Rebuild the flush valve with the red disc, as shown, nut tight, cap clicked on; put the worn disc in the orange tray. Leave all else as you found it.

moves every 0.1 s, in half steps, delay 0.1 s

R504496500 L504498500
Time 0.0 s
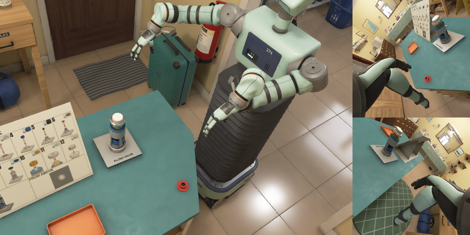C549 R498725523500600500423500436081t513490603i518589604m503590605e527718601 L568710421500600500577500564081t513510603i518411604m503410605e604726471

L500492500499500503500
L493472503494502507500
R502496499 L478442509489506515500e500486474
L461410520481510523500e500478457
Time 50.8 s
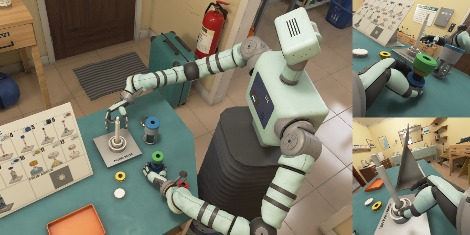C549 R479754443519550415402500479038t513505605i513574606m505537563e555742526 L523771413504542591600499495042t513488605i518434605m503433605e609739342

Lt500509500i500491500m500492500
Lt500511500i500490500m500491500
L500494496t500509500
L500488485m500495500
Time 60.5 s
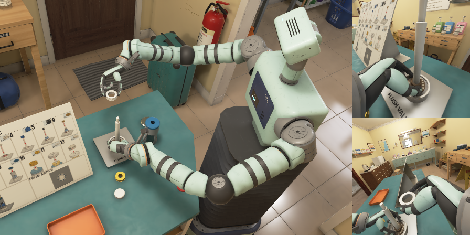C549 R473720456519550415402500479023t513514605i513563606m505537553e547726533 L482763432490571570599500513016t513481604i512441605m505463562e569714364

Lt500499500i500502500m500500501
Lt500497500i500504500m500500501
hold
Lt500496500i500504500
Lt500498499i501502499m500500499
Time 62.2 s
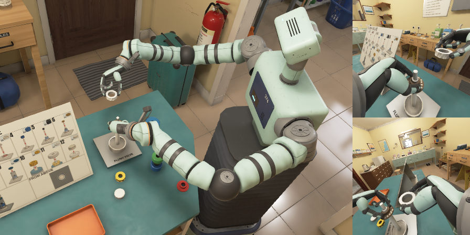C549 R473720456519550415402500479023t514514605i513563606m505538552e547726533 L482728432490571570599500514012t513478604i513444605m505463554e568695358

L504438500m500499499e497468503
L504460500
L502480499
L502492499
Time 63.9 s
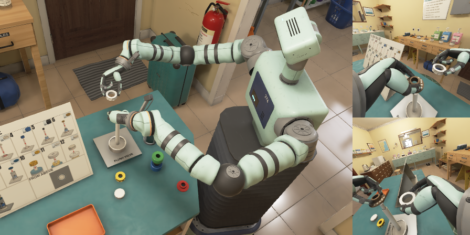C549 R473720456519550415402500479023t512514605i513563606m505538552e547726533 L482718429490571570599500514012t513478604i513444605m505462553e569689357

L491498424500480500500
L490512409500472500500
L489524408500468500500
L489530408500466500500
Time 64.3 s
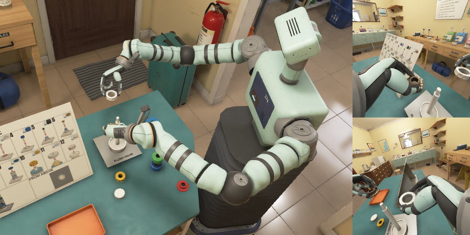C549 R473720455519550415402500479023t512514605i513563606m505538552e547726533 L478720410477571567594500533012t513478604i513444605m505462553e575689350

Rt502509499 L490534409500466500500
L489538412500466500500
L489544414498466501500
L490546416498464501500e508524493
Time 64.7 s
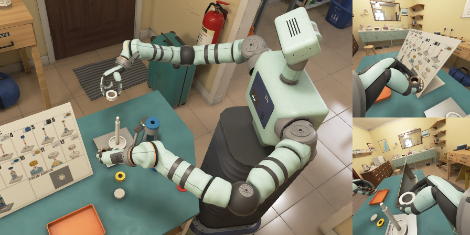C549 R473720455519550415402500479023t514514605i513563606m505538552e547726533 L475730390460571559583500556012t513478604i513444605m505462553e579694345

L489548418500464500500e504526499
L490550420500466500500e501534502
L490554420498466501500e498538505
L489558423498464501500e494540511
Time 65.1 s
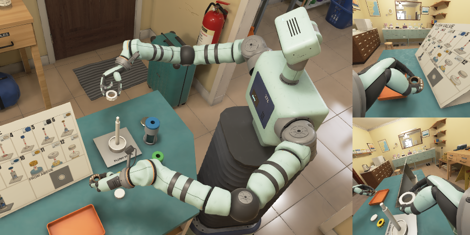C549 R473720455518550415402500479023t514514605i513563606m505538552e547726533 L472742371447571546565500576012t513478604i513444605m505462553e580700344

L490560426500464500500e490542517
L489560429500466500500e486542525
Rt500509498 L490562433498468501500e482542531
L492556443498476501500e483538533
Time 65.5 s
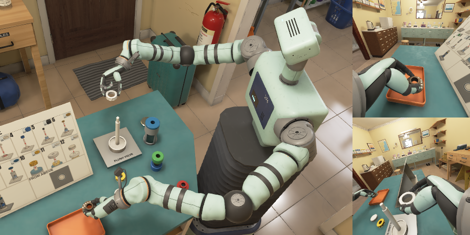C549 R473720455518550415402500479023t514515605i513563606m505538552e547726533 L468756354437571531544499590012t513478604i513444605m505462553e578708348

L494550457498486501500e485532532
L499544477e487526527
L501538493t501495499i501505499
L503532501t500498500i500502500
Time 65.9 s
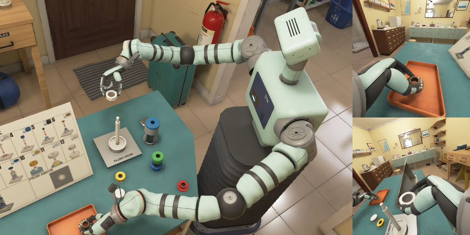C549 R473720455518550415402500479023t513515604i513563606m505538552e547726533 L467767347435571527539500592012t513478604i513444605m505462553e576714353

L503526503t500501500i500499500
L503512503t500501500i500499500
Lt500502500i500498500
Lt500503500i500498500
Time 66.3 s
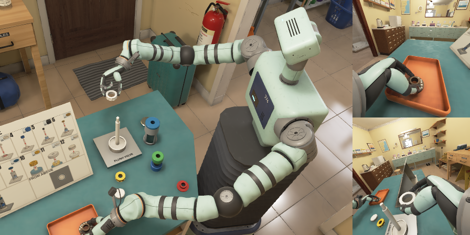C549 R473720455519550415402500479023t513515604i513563606m505538552e547726533 L467771348435571527538500592015t513480604i513442605m505462553e576717355

L503496501t500506500i500494500m500500501
Lm500501505
Lm500502506
Rt499508499 Li500498500m500501506
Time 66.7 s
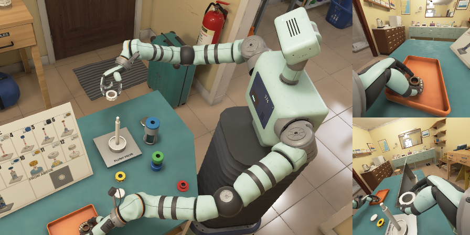C549 R473720455519550415402500479023t513515604i513563606m505538552e547726533 L467771348435571527538500592022t513485604i513437605m505464557e576717355

Lt500501500m500500505
Li500499500
L503494503
hold
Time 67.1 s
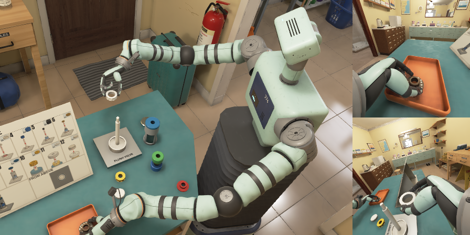C549 R473720455519550415402500479023t512514604i513563606m505538552e547726533 L467771348435571527538500592023t513485604i513436605m505464562e576717355

hold
hold
L504478500
L505458502
L510434504500502500500
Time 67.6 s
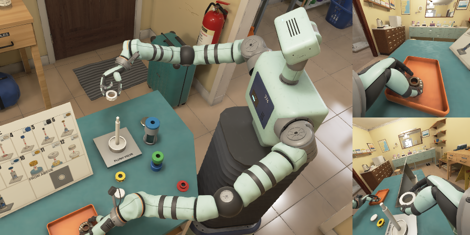C549 R473720455519550415402500479023t512514604i513563606m505538552e547726533 L467768348435571527538500592023t513485604i513436605m505464562e576715353

L517412506500508500500e519450460
L532406511500520500500e533440448
Rt502509499 L550410519502530499500e547440440
L565418524502536499500e561442441
